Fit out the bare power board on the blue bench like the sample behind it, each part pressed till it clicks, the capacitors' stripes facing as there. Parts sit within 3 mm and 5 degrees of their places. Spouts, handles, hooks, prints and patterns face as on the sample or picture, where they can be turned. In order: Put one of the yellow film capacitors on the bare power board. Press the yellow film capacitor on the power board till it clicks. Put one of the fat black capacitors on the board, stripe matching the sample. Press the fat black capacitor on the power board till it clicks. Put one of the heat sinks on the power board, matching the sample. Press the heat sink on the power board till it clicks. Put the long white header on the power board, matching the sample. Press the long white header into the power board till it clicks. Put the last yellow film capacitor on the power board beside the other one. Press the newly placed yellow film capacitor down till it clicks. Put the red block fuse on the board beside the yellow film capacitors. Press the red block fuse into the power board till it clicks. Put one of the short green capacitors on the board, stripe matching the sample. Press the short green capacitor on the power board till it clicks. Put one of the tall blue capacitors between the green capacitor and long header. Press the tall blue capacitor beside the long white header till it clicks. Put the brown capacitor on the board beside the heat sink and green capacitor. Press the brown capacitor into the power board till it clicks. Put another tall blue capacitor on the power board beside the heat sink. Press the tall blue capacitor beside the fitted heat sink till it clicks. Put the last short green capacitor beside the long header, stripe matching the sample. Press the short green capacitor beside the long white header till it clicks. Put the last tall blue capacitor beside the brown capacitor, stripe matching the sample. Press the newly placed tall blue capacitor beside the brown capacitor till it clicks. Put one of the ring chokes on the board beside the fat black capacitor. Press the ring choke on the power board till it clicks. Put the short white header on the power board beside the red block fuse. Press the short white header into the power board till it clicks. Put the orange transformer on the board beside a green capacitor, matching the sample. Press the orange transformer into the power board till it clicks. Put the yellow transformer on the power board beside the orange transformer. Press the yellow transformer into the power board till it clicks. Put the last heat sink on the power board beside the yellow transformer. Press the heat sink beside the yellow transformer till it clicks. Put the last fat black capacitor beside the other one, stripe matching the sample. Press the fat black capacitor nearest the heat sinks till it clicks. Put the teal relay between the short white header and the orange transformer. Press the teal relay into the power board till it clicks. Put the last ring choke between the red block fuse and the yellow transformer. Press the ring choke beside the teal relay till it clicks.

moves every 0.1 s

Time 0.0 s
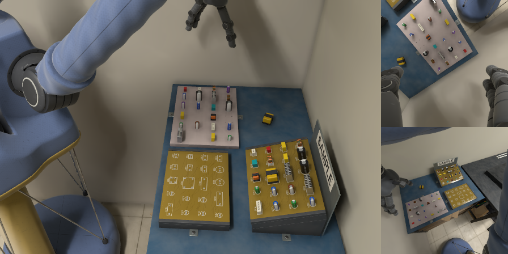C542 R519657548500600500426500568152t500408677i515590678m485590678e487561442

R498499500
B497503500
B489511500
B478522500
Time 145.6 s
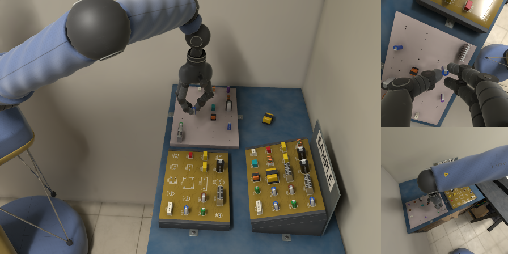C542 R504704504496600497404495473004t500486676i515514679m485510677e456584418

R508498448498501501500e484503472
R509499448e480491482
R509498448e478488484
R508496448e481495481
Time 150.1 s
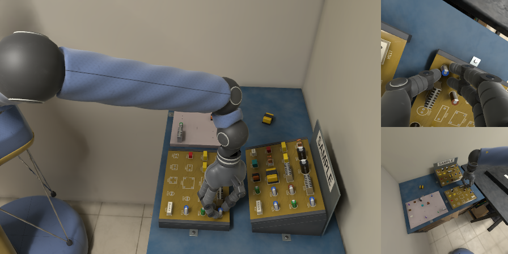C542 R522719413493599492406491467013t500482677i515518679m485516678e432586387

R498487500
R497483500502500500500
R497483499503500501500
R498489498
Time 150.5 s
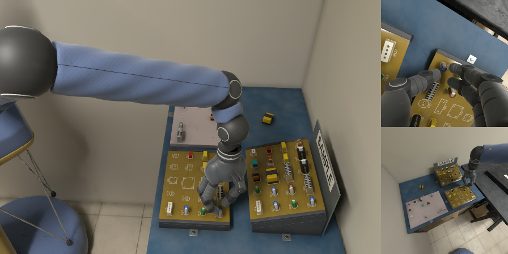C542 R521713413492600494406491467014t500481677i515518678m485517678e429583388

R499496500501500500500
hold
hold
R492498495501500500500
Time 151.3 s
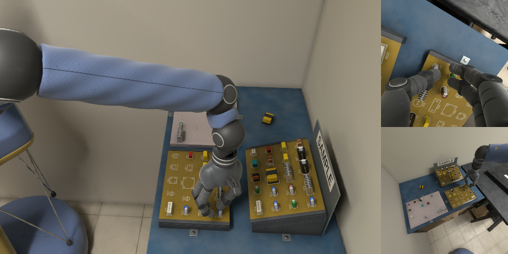C542 R518713409492600497406492466014t500481677i515518678m485517678e425583384

R499503500500501500500
R499501501500504500500
R498500501500506500500
R501503501
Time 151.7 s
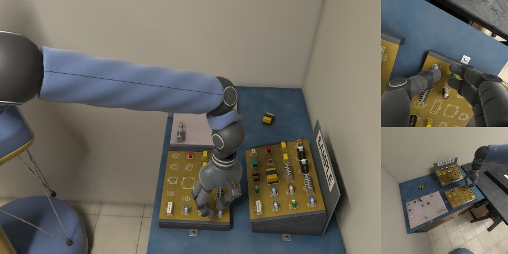C542 R518714410492600498405492471013t500482676i515518678m485517678e425584384

R504506501
R506510502
R506514502t500495503
R505516501t500492504
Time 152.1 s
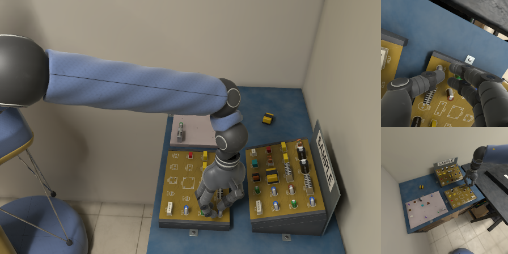C542 R520716411493600498404492472004t500491672i515518678m485517678e428586384

R503517500t500486507
R499517499t500481509
R495514498t500477511
R489506497t500473512
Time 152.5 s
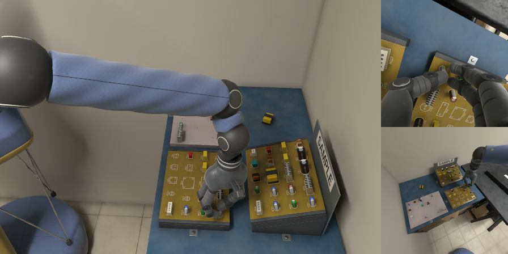C542 R521717411493600498404493472000t500494669i515518678m485517678e429587384

R484497496t500471513
R487490497t500473511
R493486499t500478507
R497489500
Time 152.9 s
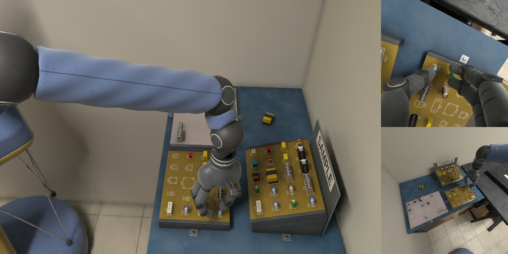C542 R517713409492600498404492472028t500466682i515518678m485517678e424583384

R498492501t500510497
R498496501t500516495
Rt500515495
R498498500t500508497
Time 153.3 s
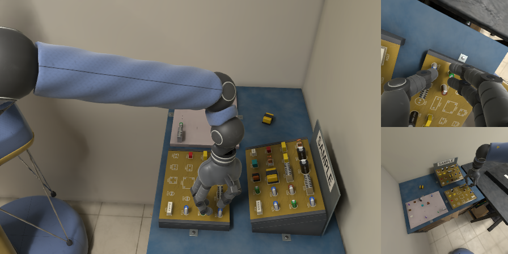C542 R517711410492600498404491472017t500478678i515518678m485517678e423582384

R498494503
R497490507
R495488516
R492488527
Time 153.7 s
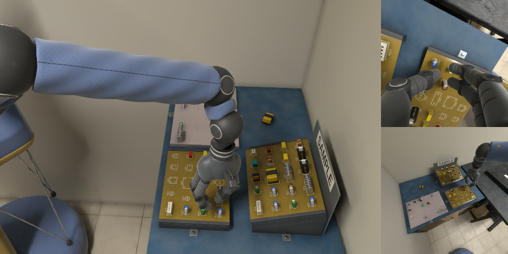C542 R516708413492600498404491472014t500481677i515518678m485517678e423580385

R490491538500500499500
R489494545
R488497548
R487499551
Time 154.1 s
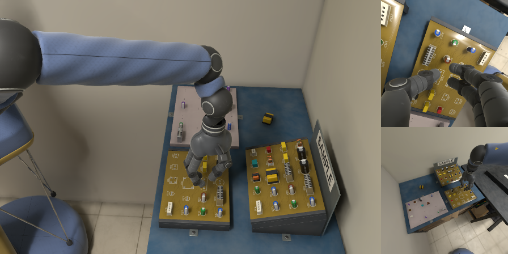C542 R512706429493600497404492472014t500481677i515518678m485517678e424580387

R486499551501500499500
R486499551
R486499550
R487499551501500500500
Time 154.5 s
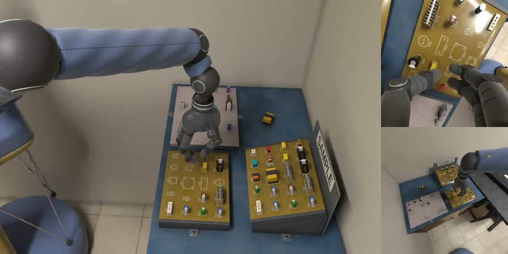C542 R506706454494600497404494472014t500481677i515518678m485517678e431582390

R487499551
R487499551501500499500
R487499550
R487499551501500499500
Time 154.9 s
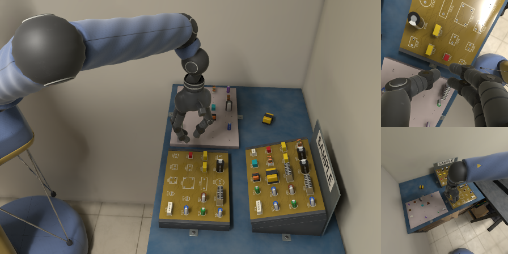C542 R501706476496600497404495472014t500481677i515518678m485517678e440583398

R486499551
R487500550e521498528
R488504548501500500500
R489509543501500499500
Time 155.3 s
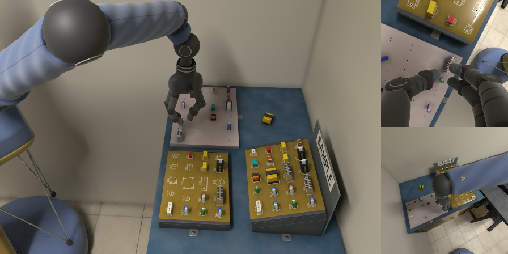C542 R496707499496600496404495472014t500481677i515518678m485517678e449581411

R491514533
R493517523
R496517513
R498514505
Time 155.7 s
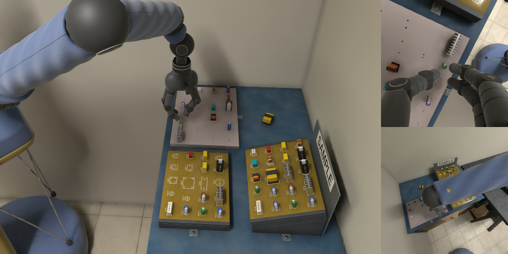C542 R493714509497600496404496472014t500481677i515518678m485517678e456582420

R498508501
R498503500
hold
hold
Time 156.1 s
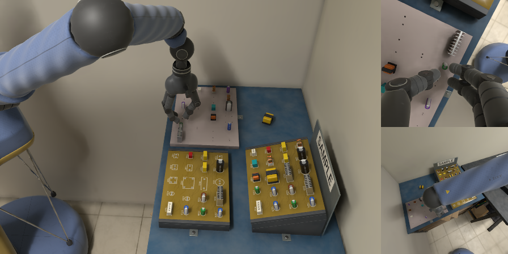C542 R493717510497600497404496472014t500481677i515518678m485517678e457584420

R499502500
R498506500
R498510500
R499512500
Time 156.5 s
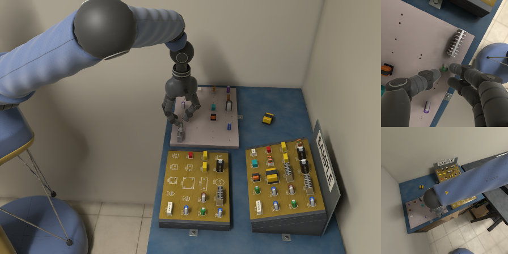C542 R493721510497600497404496472014t500481677i515518678m485517678e459585421

R499511500
R498507500
R498502500
hold
hold
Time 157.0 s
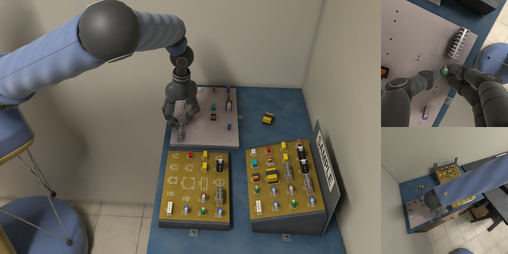C542 R493724510497600497404496472014t500481677i515518678m485517678e460587421

R499499500
R499499500t500505500i500496500m500496500
Rt500506500i500495500m500495500
Rt500506500i500495500m500495500
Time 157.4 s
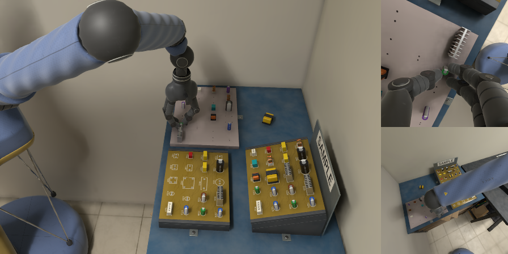C542 R493724510497600497404496472006t500485677i515515678m485513678e460587421

Rt500506500i500495500m500495500
Rt500500499i500500499m500495500
Rt500502499i500498499m500499500
Rt500504498i500496498m500499499
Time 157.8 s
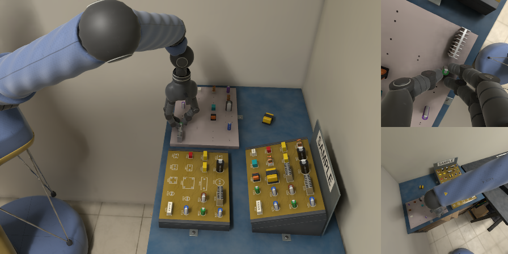C542 R493724510497600497404496472004t500486677i515515678m485509678e460587421

Ri500496499
hold
hold
hold
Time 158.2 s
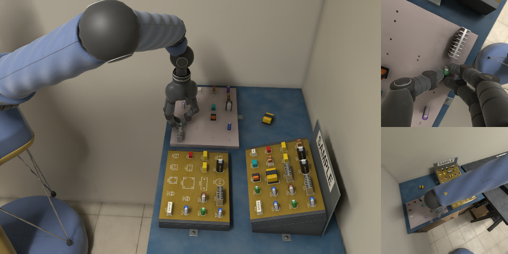C542 R493724510497600497404496472002t500487677i515515679m485509677e460587421

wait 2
R499494500
R499490500
R498486500
R498485500
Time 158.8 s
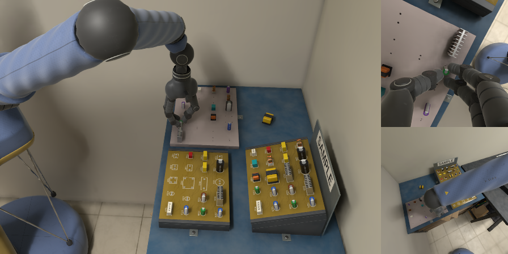C542 R493721510497600497404497472002t500487677i515515679m485509677e459586421

R498490501
R499496501
hold
hold
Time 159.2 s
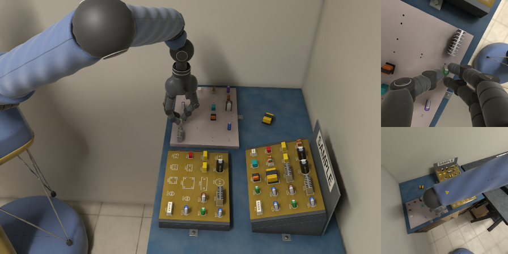C542 R493719510497600497404496472002t500487677i515515679m485509677e458585421

R498492500500501500500
R498486499500503499500
R498480493500510499500
R497478486500518499500
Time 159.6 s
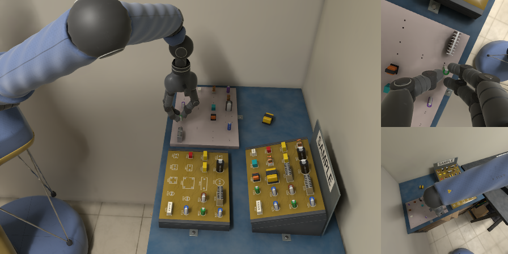C542 R493714509498600497402497479002t500487677i515515679m485509677e455583418

R497481478500526499500
R496486471500533499500
R496491467500535499500
R496494466500536498500
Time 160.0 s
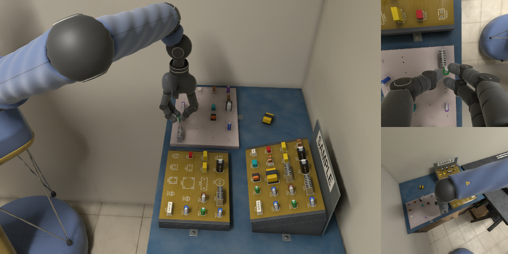C542 R492708497499600499403499525002t500487677i515515679m485509677e449588403

R496497468500536498500e479502474
R495498467500536499500e473490480
R495497466500536499500e475497477
R496498467501536499500e478508473
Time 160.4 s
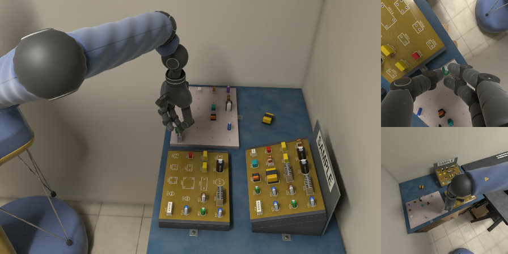C542 R490707483501600501431500572002t500487677i515515679m485509677e438588391

R497499466501536500500
R496499465501536500500
R496498467501536499500
R495498467501536499500
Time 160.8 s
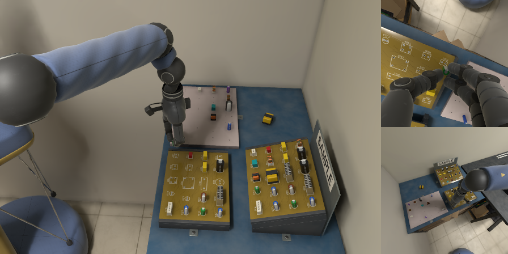C542 R490708467503600503480498598002t500487677i515515679m485509677e427592379

R495498467501536500500
R496498467502536500500
R496498466502536500500
R496499466502536501500
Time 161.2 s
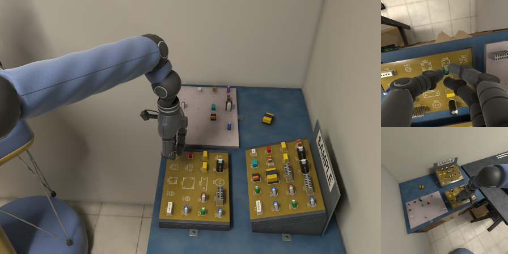C542 R488708453504600504534495594002t500487677i515515679m485509677e414593370

R496499467502536501500e474500487
R496501467502536500500
R496503467502536500500
R497506468503535501500
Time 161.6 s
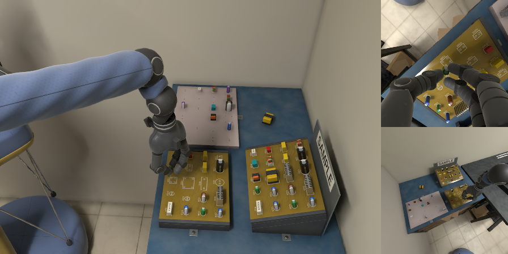C542 R487709438506600505579492561002t500487677i515515679m485509677e402594364

R497511472503532501500
R497516478502528501500
R498516489501518500500e500519489
R499513497500508500500e505519491
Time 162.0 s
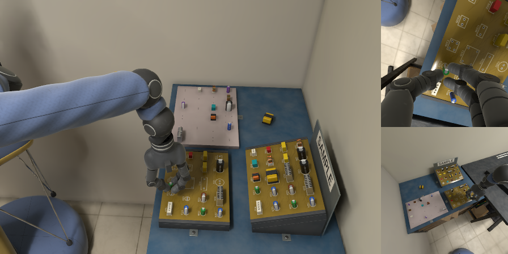C542 R486715428507600507597492525002t500487677i515515679m485509677e396600358

R499508501
R499503501
hold
hold
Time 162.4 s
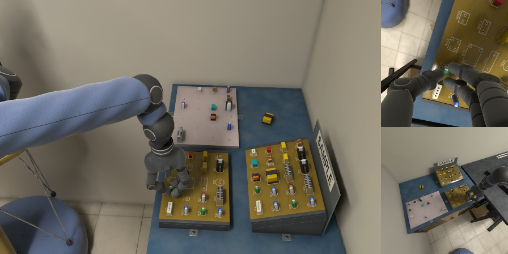C542 R486718428507600506597492523002t500487677i515515679m485509677e397602357

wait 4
R500498501
hold
hold
R499499501
hold
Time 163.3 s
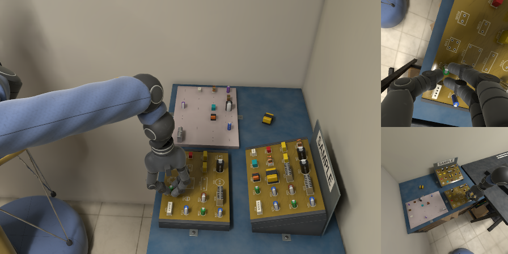C542 R486718428507600506597492523002t500487677i515515679m485509677e398602358

hold
R500501501
R500503501500499499500
R500503501
R499503501500499500500
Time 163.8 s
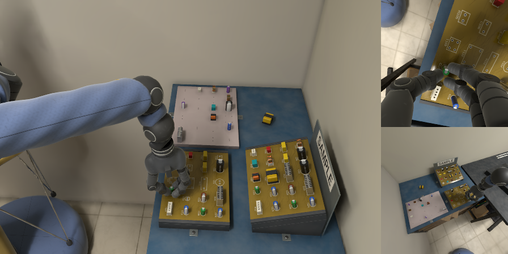C542 R487719428507600506597491524002t500487677i515515679m485509677e398603357

R500502501500495500500
R500500500500491500500
R500499500500493500500
R499499501
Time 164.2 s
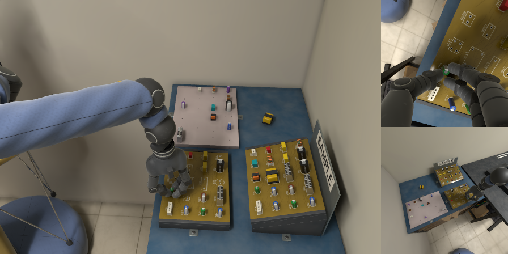C542 R487720428507600507594491533002t500487677i515515679m485509677e399603358

hold
hold
Rt500502500
Rt500501500i500499500
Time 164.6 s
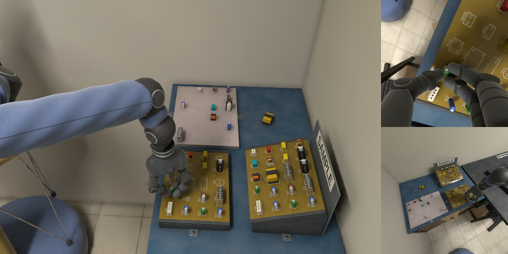C542 R487720428507600507594491533002t500487677i515515679m485509677e399603358

Rt500499500i500501500m500501500
Rt500498500i500502500m500503500
Rt500496500i500503500m500504500
Rt500496500i500504500m500505500
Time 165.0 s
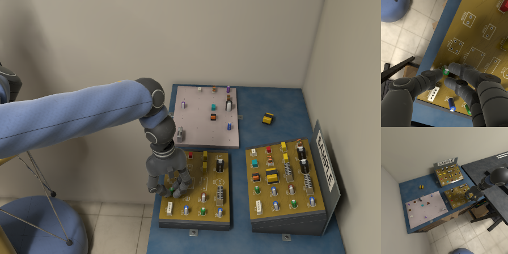C542 R487720428507600507594491533007t500485677i515517679m485511677e399603358

Rt500496499m500505500
Ri500500499
Rt500499500m500503501
Ri500498499
R499498500
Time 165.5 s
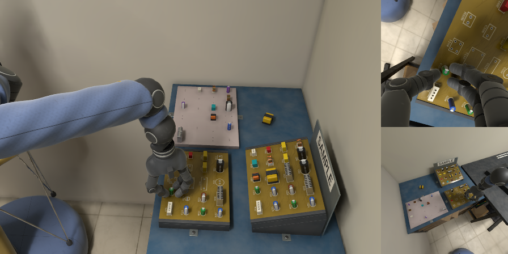C542 R487720428507600507594491533014t500481677i515518678m485516678e399603358

R499494500i500499500m500501500
R500489501
R500486502498500500500
R501486503497500499500
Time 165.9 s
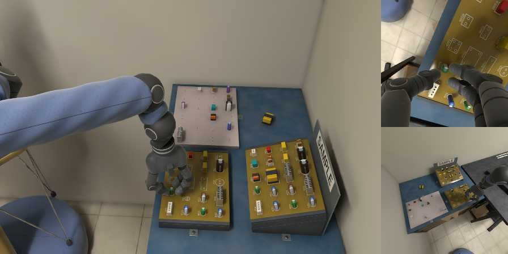C542 R487717428507600507594492533014t500481677i515518678m485517678e398601358

R501491502
R500496501
hold
hold
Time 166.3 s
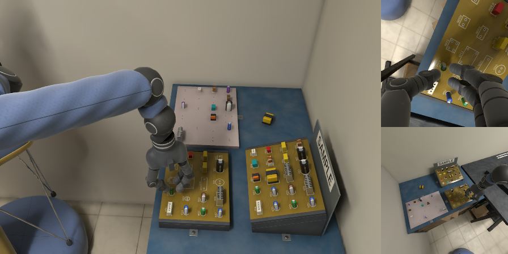C542 R488715429507600505594492533014t500481677i515518678m485517678e398600359

R505499506499500500500
R510499510498500500500
R510500509
R505501505
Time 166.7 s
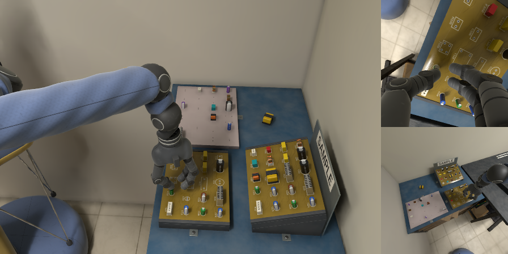C542 R491715432507600503594492533014t500481677i515518678m485517678e404600361

R501502502
R499502501500500499500
R499501501500502499500
R498501500500503500500t500499500
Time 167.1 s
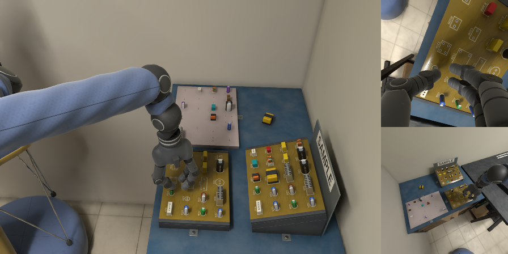C542 R491716432508600503594492532013t500482677i515518678m485517678e405601361

R496504499500502500500
R494506499
R492510499
R492514499t500495502
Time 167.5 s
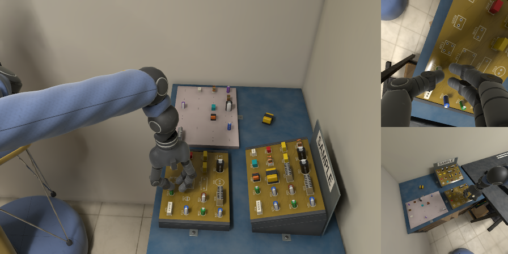C542 R489717431508600502595492530005t500490672i515518678m485517678e404601360

R493515500t500490505
R495517500t500485507
R498516501t500481510
R503513503t500476512
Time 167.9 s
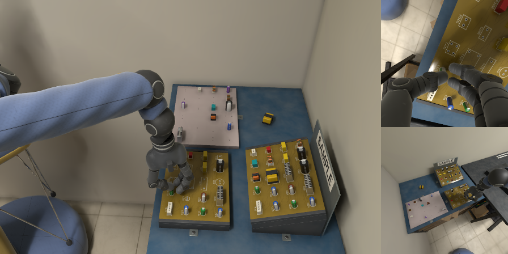C542 R488718430508600502595491530000t500495668i515518678m485517678e402601360

R509505505t500473513
R513497506t500471513
R510491505t500473510
R504487503t500478507
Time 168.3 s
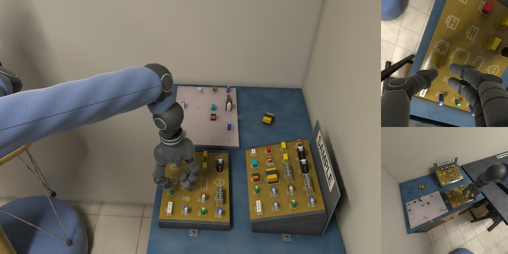C542 R492715432507600502595492530019t500476679i515518678m485517678e406601361

R498489502
R497493501t500507498
Rt500516495
Rt500516495
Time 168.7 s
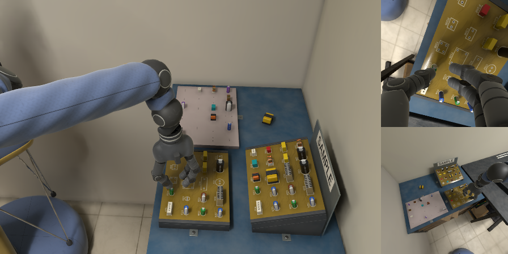C542 R492713432508600503595492530021t500474679i515518678m485517678e405600361

Rt500510496
hold
R500496502
R501491504
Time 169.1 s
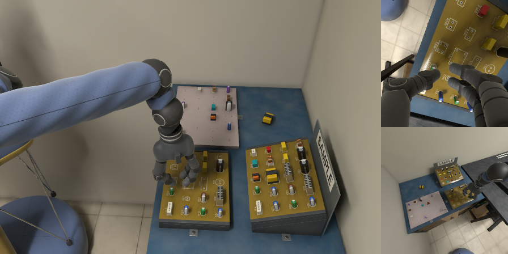C542 R492712432508600503595492530014t500481677i515518678m485517678e405600361

R505488510500498500500
R511487520500496500500
R518490530499494501500
R524493539499493501500
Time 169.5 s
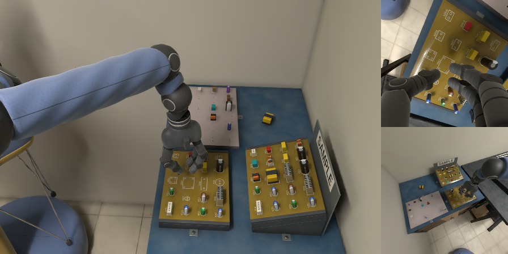C542 R499707443507600502593493537014t500481676i515518678m485517678e413600365

R526496544500492501500
R526498544500491501500
R525499542500492500500
R522499537500493500500
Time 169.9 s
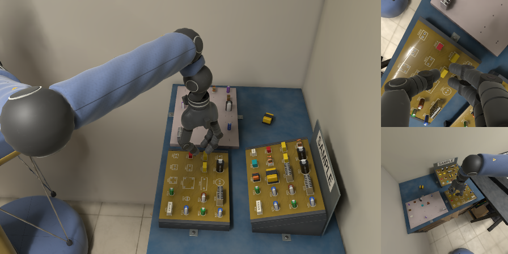C542 R510707461505600503588495548014t500481676i515518678m485517678e434605376

R520499535500493500500e539523520
R518499531500494500500e535525517
R515499526500495500500e528517517
R513498523500495500500
